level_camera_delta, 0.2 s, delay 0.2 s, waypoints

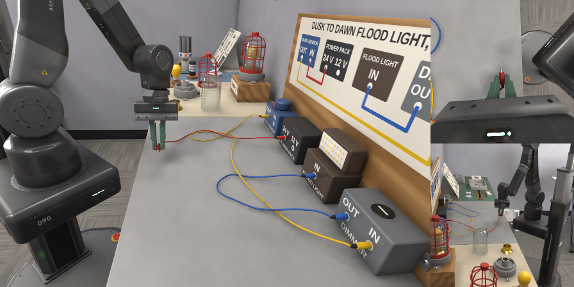R -141 342 605, 3 98 -20, -99 0 -12, 10. Base. Camera 1178, 2 48 88, 100 -5 0

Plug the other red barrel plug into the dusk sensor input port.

R575482554500455500490 B500500500
